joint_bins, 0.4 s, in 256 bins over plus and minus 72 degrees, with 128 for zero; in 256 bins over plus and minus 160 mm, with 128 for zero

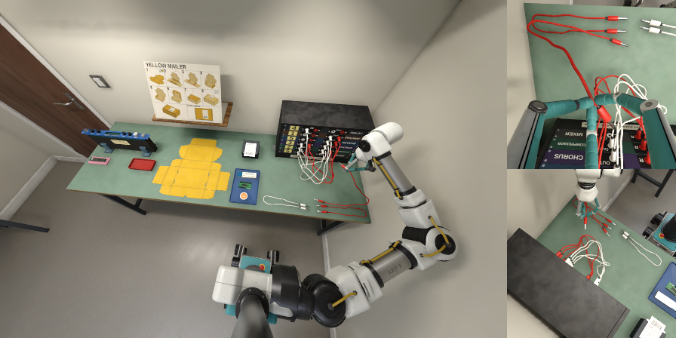R joints 102 62 -82 98 93 -104 -29, 593 -419 1091, 8 -3 -100, 42 91 1, 0, tips 0 -2 200, 9 6 199, -4 3 201. Torso joints 346. Base. Camera 77 -1 1855, 50 9 -86, 16 -99 -1

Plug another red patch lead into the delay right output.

128 105 121 106 106 131 160 63 128 128 128 128 128 128 128 128 128 131 128 128 128
